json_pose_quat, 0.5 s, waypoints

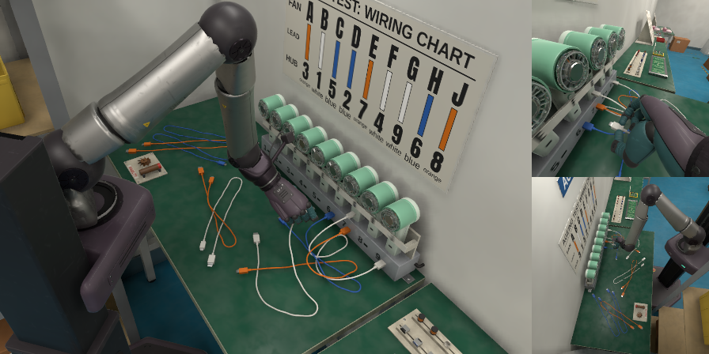R 353 -392 76, 37 -33 -87, -67 -74 0, 2, tips 19 34 106, 18 57 108, 7 45 62, -10 43 56, -22 42 51. Base. Camera -459 -472 901, 73 17 -66, 24 -97 1
{"arm": {"position": [0.353, -0.392, 0.076], "rotation": [0.092, 0.901, -0.350, 0.241], "gripper": 0.002, "thumb": [0.019, 0.034, 0.106], "index": [0.018, 0.057, 0.108], "middle": [0.007, 0.045, 0.062], "ring": [-0.010, 0.043, 0.056], "little": [-0.022, 0.042, 0.051]}, "base": [0.000, 0.000, 0.000]}

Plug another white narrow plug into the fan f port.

{"arm": {"position": [0.378, -0.415, 0.073], "rotation": [0.096, 0.896, -0.361, 0.238], "gripper": 0.000, "thumb": [0.018, 0.041, 0.102], "index": [0.020, 0.049, 0.103], "ring": [-0.010, 0.042, 0.056], "little": [-0.021, 0.041, 0.051]}}
